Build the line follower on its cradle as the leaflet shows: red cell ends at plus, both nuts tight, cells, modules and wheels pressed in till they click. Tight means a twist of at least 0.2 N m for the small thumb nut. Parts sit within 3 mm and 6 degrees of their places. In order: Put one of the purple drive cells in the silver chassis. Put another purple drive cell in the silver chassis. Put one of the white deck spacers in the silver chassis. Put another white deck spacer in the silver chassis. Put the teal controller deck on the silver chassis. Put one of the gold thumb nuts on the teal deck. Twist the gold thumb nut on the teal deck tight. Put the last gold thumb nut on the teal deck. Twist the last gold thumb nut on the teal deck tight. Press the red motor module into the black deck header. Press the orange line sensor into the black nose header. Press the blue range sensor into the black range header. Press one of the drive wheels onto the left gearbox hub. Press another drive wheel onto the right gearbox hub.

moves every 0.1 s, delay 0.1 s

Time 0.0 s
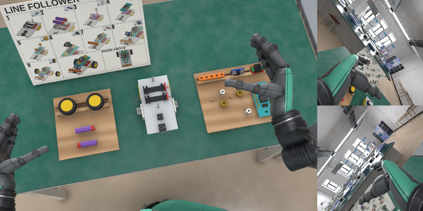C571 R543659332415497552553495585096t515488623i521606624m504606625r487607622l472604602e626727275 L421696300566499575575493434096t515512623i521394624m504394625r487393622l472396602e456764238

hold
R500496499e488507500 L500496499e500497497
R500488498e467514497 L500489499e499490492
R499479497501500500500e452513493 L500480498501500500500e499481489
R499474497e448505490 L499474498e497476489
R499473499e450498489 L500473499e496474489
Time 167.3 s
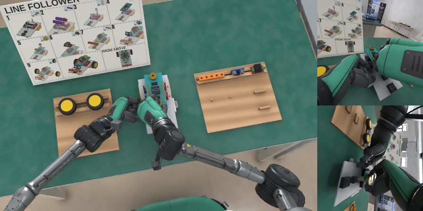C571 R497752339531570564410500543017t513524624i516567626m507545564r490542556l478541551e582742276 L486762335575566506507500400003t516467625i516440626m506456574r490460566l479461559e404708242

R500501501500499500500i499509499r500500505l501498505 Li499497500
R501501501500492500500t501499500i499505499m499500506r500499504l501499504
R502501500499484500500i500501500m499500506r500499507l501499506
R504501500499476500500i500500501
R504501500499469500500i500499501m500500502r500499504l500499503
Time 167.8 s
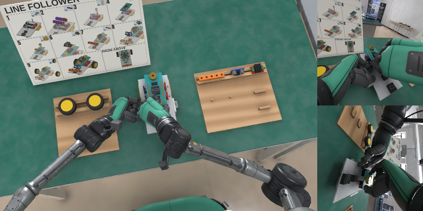C571 R497753338514571569402501520022t514522624i515573625m506544573r490541565l479539558e589740277 L486762335575566506507500400003t516466625i515439625m506456574r490460566l479461559e404708242

R505500501500465501500m500500502
R505500501500463501500i500498500l500500501
R505500502499465501500m500500501 Lt491502500i499498501
R504499503499468501500
R503498504499475501500
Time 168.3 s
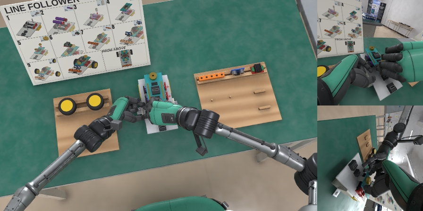C571 R498752338473570566408501462021t514522624i515572626m506544574r490540566l478539560e607726284 L486762335575566506507500400003t516467625i515440626m506456574r490460566l479461559e404708242

R502499503499483501500 Lt492502499
R500500502499491500500
R500501501500496500500
R500500501500498500500 Li499497500
hold
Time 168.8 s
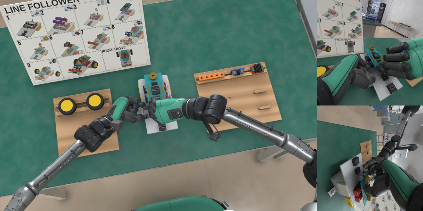C571 R498752338465570562413500451021t514522624i515572626m506544574r490540566l478539560e609723286 L487762335575566506507500400004t516467624i516440625m506456574r490460566l479461559e404708242

Lt492501500
hold
Lt492501500
hold
Lt492501500
R499501501t500504501i500494500
R499502501
R500503502t500504500i500494500
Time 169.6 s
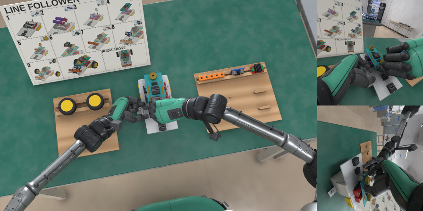C571 R498752338465571562413500451015t515525625i515567626m506544574r490540566l478539560e609723286 L486762335575566506507500400004t516467624i515439625m506456574r490460566l479461559e404708242

Rt500506500i500494500 Li499499501
R500501501t500506500i500494500
Rt501500500i501493500
Rt501507498i501492498
Rt503523492i504478491m500500497r500501498l501500498 Li499498500
R500501501500503500500t504536485i507467483r500500497
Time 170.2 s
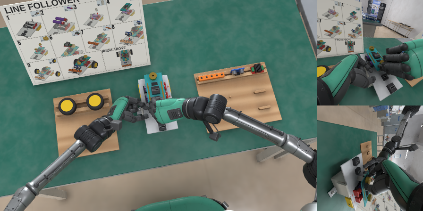C571 R498753338465570562413500451009t515528624i515561626m506544573r490540565l479539559e609723286 L486762335575566506507500400004t516467624i515440626m506456574r490460566l479461559e404708242

R499501501500509500500t504537484i507467482m500500497r500500497l501500497
R499501500500513500500t503529489i505474488m500500497r500500497 Lt492500500
R499501500500515500500t504527490i504477490m500500497r500500497l501500497
R499500501500515499500t504520493i503485494m500500497r500500497
R499502500499515499500t503524492i501481492m500500497r500500497l500500498
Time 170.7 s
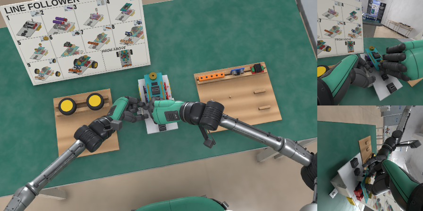C571 R497752339476570567406499467009t516528625i520560626m506544569r490540561l479539555e607726284 L486761335575566506507500400003t516466625i515439626m506456574r490460566l479461559e404708242

R500504499499516499500t503529489i500477490m500500497r500501497l500500498 Lt492501499
R499502501500516499500t507533487i503474488m500500497l500501498 Li499499499
R499500502500516499500t510536485i506471486m500500497r500501498l500501498
R500500502500516499500t512539482i507468484
R500500499500514499500t510539481i507466482m500501498r499501499l500501499
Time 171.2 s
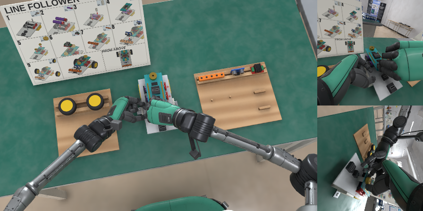C571 R497753340496571570400499495007t512530624i516560625m506544564r490541557l479540552e601733281 L486762335575566505507500400004t516467624i516439625m506456574r490460566l479461559e404708242

R500500497500510499500t510538482
R500500497500507499500r500502499l500501499
R500500497500505499500 Li500499501
R500500497500505499500 L500507499i499499501
R500500497500505499500
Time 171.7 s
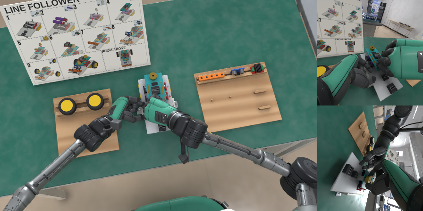C571 R497753340504571571400500506007t512531624i516560625m506545563r490543556l478542551e597736280 L486762335575566505507500400004t516468624i516440625m506456574r490460566l479461559e404708242

R500500497500505499500
hold
Lt491499499
Rt512537482r499500500 Lt491498499i499498501
hold
hold
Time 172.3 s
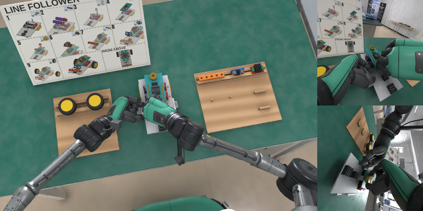C571 R497753340508570571401500511007t512530624i516560625m506545563r490543556l478542551e595737279 L486762335575566506507500400004t516468624i516440626m506456574r490460566l479461559e404708242

R500501498500503500500 Lt492498499
R499501498500507500500
R499501499499509499500
R499501499499509499500 Lt492497499
R499501499499509499500 Li499497500
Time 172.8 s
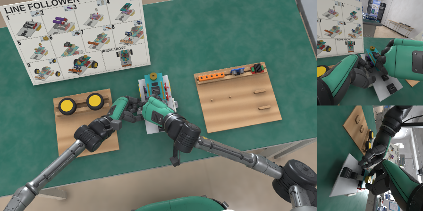C571 R497752340515571569403499522007t513530624i516560625m506545563r490543556l478542551e592739278 L486762335575566506507500400004t516467624i516440626m506456574r490460566l479461559e404708242

R499501498500508499500
R499501498500505499500t513538482i507466482
hold
hold
R500501499t507521493i503482493
R500501500500500499500t500501500i501500500
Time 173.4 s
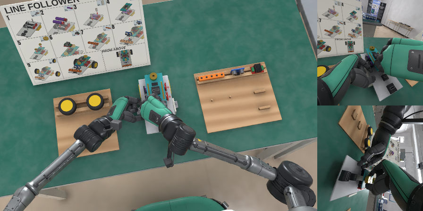C571 R497752340518571568404499527008t512529624i516560625m506545563r490543556l478542551e589740278 L486762335575566505507500400004t516466624i515439625m506456574r490460566l479461559e404708242

R500500500500500500500t500499500i500501500
R500498500t500498500i500502500 Lt492499499i499499500
R501486501t501498500i500501500
R505474504498502502500t501498500i500502500
R524474512492507508500t502493500i500508500m500499504r500499504l500499503
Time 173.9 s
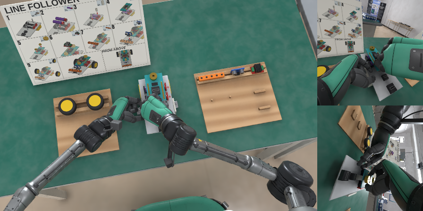C571 R498747340518571568404498528013t512527624i516564625m506545563r490543556l478542551e589739279 L486762335575566505507500400004t516466624i515439625m506456574r490460566l479461559e404708242

R544483520486513515500t502494500i499507500
R558493526482516519500t502497500m500498508r501497504l501498506 Li500500501
R562499528481517520500m500499507r500499505l501499503
R563503528480518520500i500501500m500500503r500499505l500500503
R562505528480518521500m500500502r500501503l500500502
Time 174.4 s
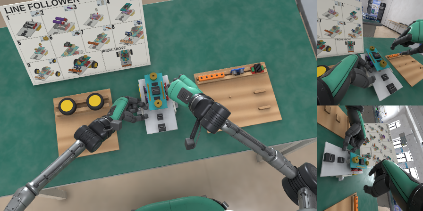C571 R524744351507591540418482554020t514522624i515571625m506543572r490540563l478540557e604737274 L486762335575566506507500400003t516466624i516440626m506456574r490460566l479461559e404708242

R562508528480518521500m500500502r500500502l501499502 Li499499500
R563510528481518521500r500500502l501500502 Lt492499500
R564514527481518520500m500501502
R564516527481518520500l500500501
R563519527480518520500 Li499499499
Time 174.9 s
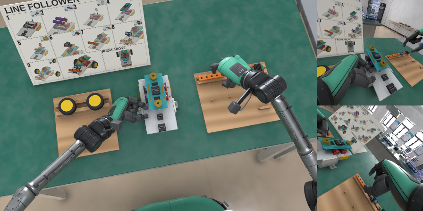C571 R555749363478597509447481582021t515522624i515572625m506543574r490540566l479539559e614735269 L486761335575566506507500400003t516466625i515439626m506456574r490460566l479461559e404708242

R563521527480518520500 Lt492500499
R560522525482517519500 Lt492501499
R555521523484516518500 Lt492501499i500501500
R542516517487512514500
R528511512491508509500
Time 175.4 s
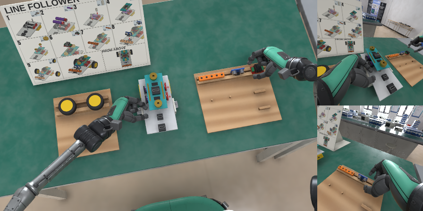C571 R582758374447584490475496597021t515522624i515572625m506544574r490540566l479539560e614732273 L486762335575566505507500400003t516467624i516440625m506456574r490460566l479461559e404708242

R515506507495505504500
R507503504
hold
Li500499501
Lt492501500
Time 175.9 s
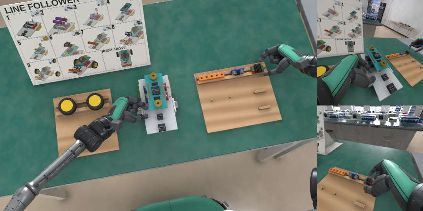C571 R586759376444582489480500598021t515522624i515572625m506544574r490540566l479539560e613730275 L486762335575566505507500400003t516466624i516440626m506456574r490460566l479461559e404708242

hold
hold
R500501501 Li499499500
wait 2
R498508505t501497500i500503500
R497515509 Li500498500
R497519510t500497500i500503500
R498517507
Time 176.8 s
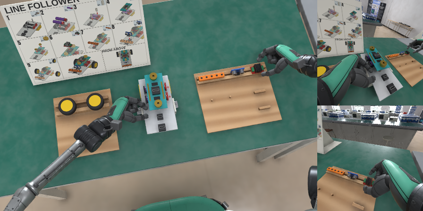C571 R585765379444582489480500598025t515519624i515575626m506544574r490540566l479539560e611730277 L486762335575566505507500400003t516466625i516440625m506456574r490460566l479461559e404708242

R499516503 Li499499500
R499513501
R500508501
Lt492502500
hold
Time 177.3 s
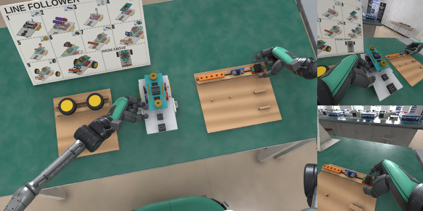C571 R585769379444582489480499598026t515518624i515575626m506544574r490540566l479539560e609731278 L486762335575566505507500400004t516467624i515440625m506456574r490460566l479461559e404708242

Lt492502499
hold
Rt500506500i500495500
hold
Rt500505500i500495500
Rt500504500i500494500
Rt500504500i500494500
Rt500504500i500494500
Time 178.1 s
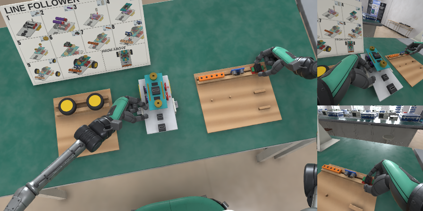C571 R585769379444582489480499598015t515525624i515568626m506544574r490540566l479539560e609731278 L486762335575566506507500400004t516467624i516440625m506456574r490460566l479461559e404708242

Rt500504500i500499500 L500508499
Rt500504499i500494498r500500499 Lt492500500
Rt501512497i502485496m500500497r500500497l500500498
Rt502520494i504478493l501500497
R499494501t502521493i504478492m500500497r500500497
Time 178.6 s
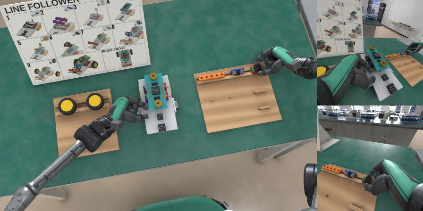C571 R585769379444582489480499598012t515528624i516565626m507544572r490540564l479539558e609731278 L486762335575566506507500400004t516467624i516440625m506456574r490460566l479461559e404708242

R498480500t502522493i503478492m500500497r500500497l501501497
R489468498m500500497r500500497
R472463493m500500497r500500497l500500498
R454466487m500500497r500500497l500500498
R443472484
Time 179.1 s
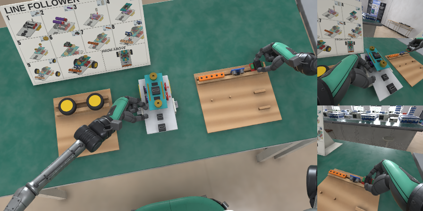C571 R577756377444582489480499598011t515528624i516565625m507544568r490540560l479540554e611732275 L486762335575566506507500400004t516467624i515440625m506456574r490460566l479461559e404708242

R439477482500500501500t503522493m500500497r500501497l500501498
R437479482
R437481482m500500497l500501498 Lt492500500
R436483482m500501498r499501499
R435486481
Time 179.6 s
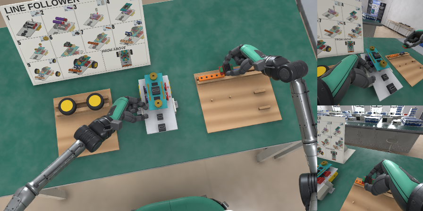C571 R543744366444582489480499598012t515528624i516565625m507544563r490541557l478541551e605737274 L486762335575566506507500400003t516466624i515439625m506456574r490460566l479461559e404708242

R435489481500499501500
R434492481r500502499l500501500
R434494481500500501500
R436495481 Lt492501500
R440497482
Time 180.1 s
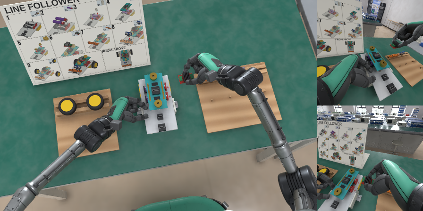C571 R510740355443582489480499598012t515528624i516565625m507545563r490543556l478542551e591740277 L486762335575566505507500400003t516466625i515439625m506456574r490460566l479461559e404708242

R453502486
R471510492
R488513497
R496510500 Lt492502499
R499505501
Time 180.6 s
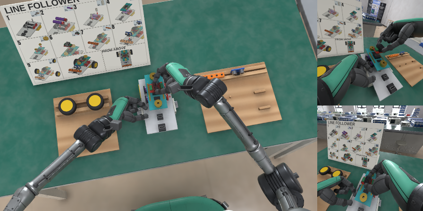C571 R497743351443582489480499598012t515528624i516565625m507545563r490543556l478542551e583742277 L486762335575566505507500400003t516466625i515439625m506456574r490460566l479461559e404708242

hold
Li499500501
hold
hold
L500508499
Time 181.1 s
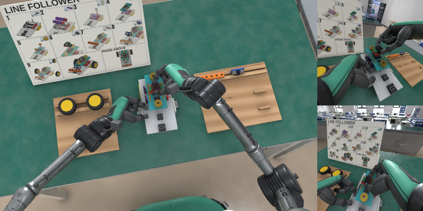C571 R496744351443582489480499598012t515528624i516565625m507545563r490543556l478542551e583742276 L486762335575566506507500400004t516467624i516441626m506456574r490460566l479461559e404708242

Li499498500
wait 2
R500501501500501500500 Li499497499
R500502502499503499500
R500504502498505498500 Lt492500500
R500504502498504498500
Rt504522493 Li499499501
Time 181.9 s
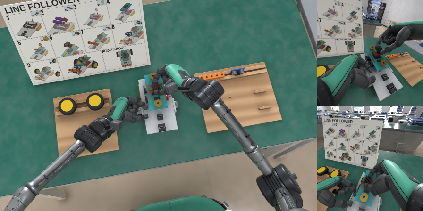C571 R496745351444582491485501599012t515528624i516565625m507545563r490543556l478542551e582742276 L486762335575566505507500400004t516466624i515439625m506456574r490460566l479461559e404708242

R500503501
R500503501 Lt492501500
R500504501 Lt492501500
R500504501 Li500499501
R500505501
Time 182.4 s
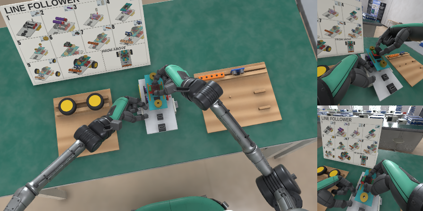C571 R496746351444582491485501599012t517528624i516565625m507545563r490543556l478542551e582743276 L486762335575566506507500400003t516466625i515439626m506456574r490460566l479461559e404708242

R500505501
R500505501 Li499499500
R500506501 Lt492502500
hold
R500501501500500500500t500522493i503479493
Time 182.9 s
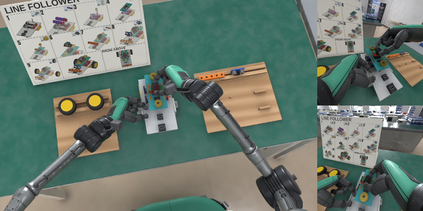C571 R497746351444582491485500599012t518528624i516565625m507545563r490543556l478542551e582743276 L486761335575566506507500400003t516466625i515439626m506456574r490460566l479461559e404708242

hold
hold
hold
Li499500499
Rt500525491i503475490
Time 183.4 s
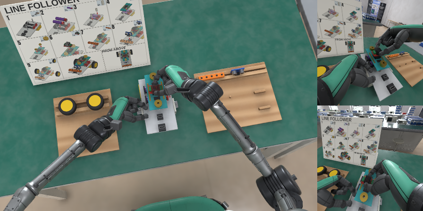C571 R497746351444582491485500599012t517528624i516565625m507545563r490543556l478542551e582743276 L486762335575566506507500400003t516466625i516440625m506456574r490460566l479461559e404708242

R500504502t501530489i504470488
R500507502t501530488i504470487 Lt492503499i500500501
R500509501
R500511501t501531488
R499511501 Li500499500
R499512501
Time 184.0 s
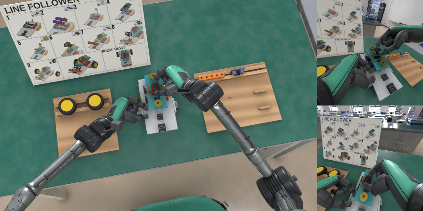C571 R497747351443582492485499599011t518529624i517565625m507545563r490543556l478542551e583743275 L487762335575566506507500400003t516466624i516441626m506456574r490460566l479461559e404708242

R499513501 L500509500
Li499499500
R499513501 Lt492504501
R499514501
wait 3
R499516501
R499517501
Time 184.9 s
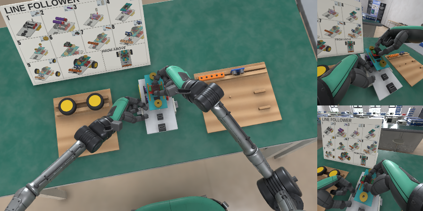C571 R497747351443582492485499599011t519529624i517565625m507545563r490543556l478542551e583743275 L487762335575566506507501400002t516465624i515440625m506456574r490460566l479461559e404708242

R499518501 Lt492505501
hold
R499519501
Lt492506501
R499519501
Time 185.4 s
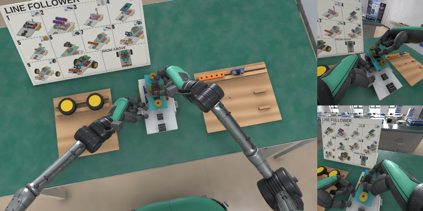C571 R497747351442581493485498599011t519529624i517565625m507545563r490543556l478542551e583744274 L486762334575566506507501400002t516465624i515440625m506456574r490460566l479461559e404708242

R498520501 Lt492507501
hold
hold
Lt492508501
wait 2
Rt499525491i503474490
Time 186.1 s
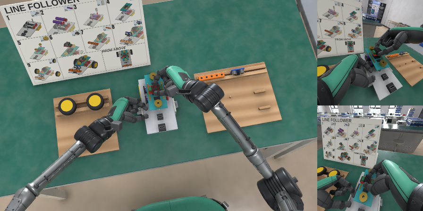C571 R497747351442581493485498599011t519528624i517565625m507545563r490543556l478542551e583744274 L486762334575566506507501400002t516465624i515440625m506456574r490460566l479461559e404708242

Rt498521493i502478492 Lt492509501
Rt498519494i497481493
Rt497518495i493484495
Rt498516496i498485495 L500509500
Rt499515497i499486496
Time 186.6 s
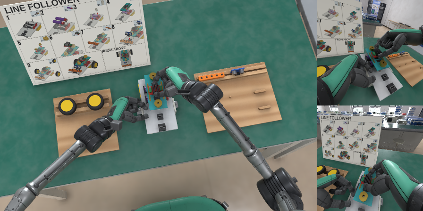C571 R496749351443582492485499599012t518527624i518564625m507545563r490543556l478542551e583744274 L486762335575566506507500400003t516466624i516440625m506456574r490460566l479461559e404708242

Rt499514497
R500508501t500507498i501493498
R500504500498500498500t500501499i501500500 Lt491508500
R499502500t500499500i501501500
R498499501t500499500i501501500
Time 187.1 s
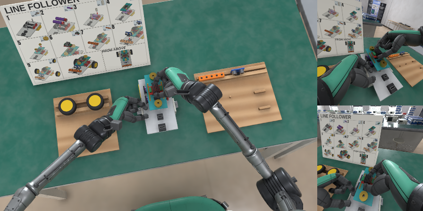C571 R496750351444582491485501599014t518526624i517566625m507545563r490543556l478542551e582744274 L486762335575566506507500400004t516467624i516441625m506456574r490460566l479461559e404708242

R499491501t500498500i501501500
R500478501t500498500i500502500 Lt491506501i499497501
R512475505500500498500t499496500i499505500m500499504r500498504l501498502 Lt491505501
R531483512500499495500t498497500i498504500m500498507l500499503
R548499517500499492500m500498507r500498507l501498505 Li499497500
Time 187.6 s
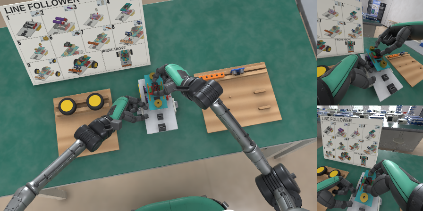C571 R499743352446584491485502599020t517522624i517570626m507544565r490542558l478541552e584741278 L486762335575566506507500400004t516468624i516441625m506456574r490460566l479461559e404708242

R557512520501498491500i499501500m500500506l500499504
R559523520501498491500m500501504r500500504 Lt491505500i499497500
R559527520501498491500r500500502l500500502
R555529519501499491500m500500502r500500502
R551530517501499492500l501500502
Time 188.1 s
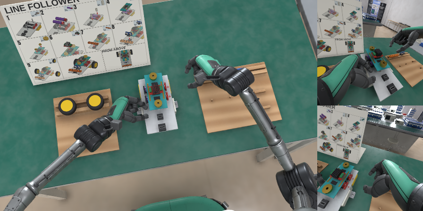C571 R531753363461592491482502598021t516521624i515572626m507544574r490541565l478540558e599738277 L486762335575566506507500400005t516468624i516439625m506456574r490460566l479461559e404708242

R541526514501499493500 Lt490504501i499498501
R530519510501499495500r500500501
R518512507
R509507504500500498500
Lt490504500
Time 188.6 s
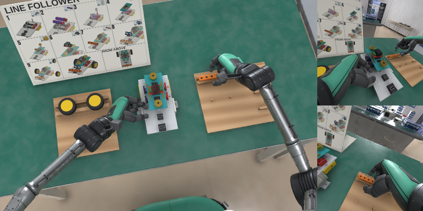C571 R544761367468594492481502598021t516521624i515572626m507543574r490541566l479540559e604736275 L486762335575566506507500400004t516467625i515439626m506456574r490460566l479461559e404708242

L500509499
R500501501 L500508499
Lt491504499
Li500499500
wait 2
R498507506501499501500t499502500i499497500 Lt491503500
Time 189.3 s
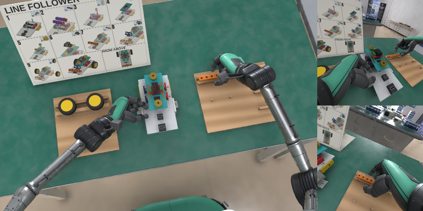C571 R545761368469595492481502598021t516521624i515572626m507543574r490541566l479540559e604736275 L486762335575566506507500400005t516468624i516439625m506456574r490460566l479461559e404708242

R497514510501499502500t500503500i500497500 Li499500500
R497519510501499502500t500507499i501492499m500500498r500500498l500500499 Lt491502500
R499518506t499500500i500498500m499500500r500499500l500499501 L500508499
R499516502501500501500t499500500i500501500
R500513501i499503500r500500501
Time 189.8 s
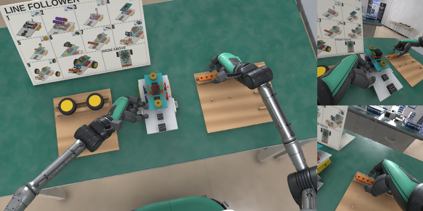C571 R544769371466594493480500598016t515524624i516567625m506543574r490540566l479539560e602738275 L486762335575566506507500400005t516468624i515439625m506456574r490460566l479461559e404708242

R500508501 Lt491501500
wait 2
Lt491501500
hold
Li499501501
hold
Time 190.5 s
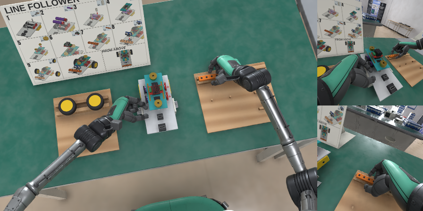C571 R544771371466594493480500598016t515524624i515569625m506543574r490540566l479539560e601738274 L486761335575566506507500400004t516467625i515439626m506456574r490460566l479461559e404708242

R501501501 L500509499i500501500
hold
L500508499
L500508499
Lt492501499
Li500499499
